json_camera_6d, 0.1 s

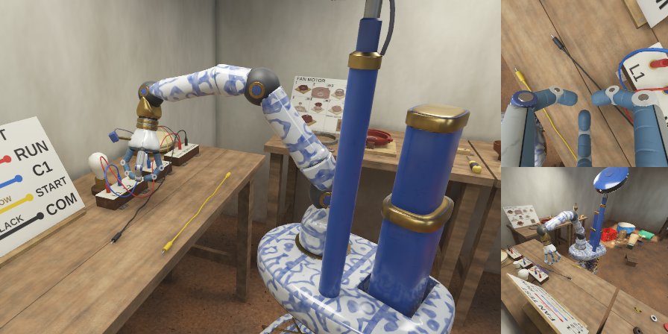R -321 40 996, -15 99 4, -19 -7 98, 23, tips 0 -19 133, 17 9 133, -17 10 132. Base. Camera 542, 3 -92 -39
{"arm": {"position": [-0.321, 0.040, 0.996], "rotation": [-0.970, -0.143, -0.197, -0.188, -0.072, 0.980], "gripper": 0.023, "thumb": [0.000, -0.019, 0.133], "index": [0.017, 0.009, 0.133], "middle": [-0.017, 0.010, 0.132]}, "base": [0.000, 0.000, 0.000]}

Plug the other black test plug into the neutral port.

{"arm": {"position": [-0.334, 0.081, 0.952], "rotation": [-0.990, -0.134, -0.038, -0.050, 0.091, 0.995], "gripper": 0.023, "thumb": [0.000, -0.020, 0.132], "index": [0.017, 0.009, 0.133], "middle": [-0.017, 0.010, 0.133]}, "base": [0.000, 0.000, 0.000]}
